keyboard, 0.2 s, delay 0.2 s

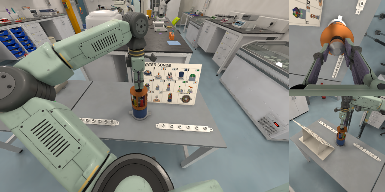R -31 307 402, 0 100 0, 18 0 -98, 36. Base. Camera 582, 0 71 71, 100 0 0

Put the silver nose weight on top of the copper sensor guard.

> f1 x9
